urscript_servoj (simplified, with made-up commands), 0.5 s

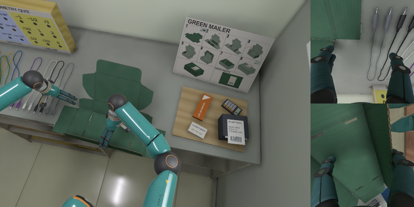R joints 85 26 -58 71 90 -99 -99, 469 0 882, -30 11 -95, -88 33 33, 126, tips 0 -74 145, 12 72 147, -12 74 147. L joints 78 63 -59 83 79 -82 -55, 584 308 901, 17 0 -99, 1 100 0, 126, tips 0 75 145, 12 -74 147, -12 -74 146. Torso joints 460. Base. Camera 229 -231 1855, 41 7 -91, 23 -97 3
right: servoj([1.4841, 0.4521, -1.0109, 1.2323, 1.5676, -1.7271, -1.7305])
right: rq_move(0)
right: set_thumb([0.000, -0.074, 0.145])
right: set_index([0.012, 0.072, 0.147])
right: set_middle([-0.012, 0.074, 0.147])
left: servoj([1.3563, 1.1076, -1.0219, 1.4400, 1.3823, -1.4306, -0.9668])
left: rq_move(0)
left: set_thumb([0.000, 0.075, 0.145])
left: set_index([0.012, -0.074, 0.147])
left: set_middle([-0.012, -0.074, 0.146])
set_torso([0.460])
set_base([0.000, 0.000, 0.0000])

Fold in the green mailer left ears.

right: servoj([1.4771, 0.4447, -1.0146, 1.2082, 1.5682, -1.7237, -1.7503])
right: set_thumb([0.000, -0.079, 0.143])
right: set_index([0.012, 0.071, 0.148])
right: set_middle([-0.012, 0.068, 0.149])
left: servoj([1.4144, 0.9922, -1.0676, 1.2773, 1.3620, -1.4097, -1.0050])
left: set_index([0.012, -0.074, 0.146])
set_torso([0.458])
